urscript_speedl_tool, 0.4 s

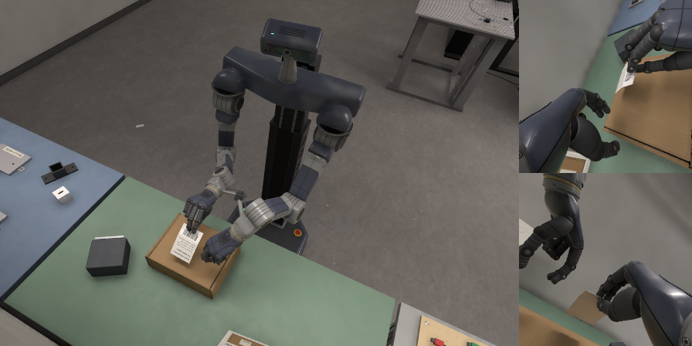R -155 975 571, -37 50 -78, -22 -86 -45, 0, tips 15 39 124, 23 51 125, 6 53 124, -10 42 59, -22 40 53. L -61 991 492, 0 100 0, 94 0 34, 50, tips 15 -14 125, 24 -79 126, 6 -79 125, -10 -40 66, -21 -39 59. Base. Camera 1174, 5 76 65, 100 -7 0

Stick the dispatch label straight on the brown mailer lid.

speedl(in_tool([-0.004, -0.002, 0.000, 0.00, 0.00, 0.00]), a=5) # right
rq_move(255) # right
set_thumb([-0.001, 0.004, -0.001]) # right
set_index([0.000, 0.000, 0.000]) # right
set_middle([0.000, 0.000, 0.000]) # right
set_ring([0.000, 0.000, 0.000]) # right
set_little([0.000, 0.000, 0.000]) # right
speedl(in_tool([0.000, 0.000, 0.000, 0.00, 0.00, 0.00]), a=5) # left
rq_move(122) # left
set_thumb([0.000, 0.000, 0.000]) # left
set_index([0.000, 0.000, 0.000]) # left
set_middle([0.000, 0.000, 0.000]) # left
set_ring([0.000, 0.000, 0.000]) # left
set_little([0.000, 0.000, 0.000]) # left
set_base([0.000, 0.000, 0.000])
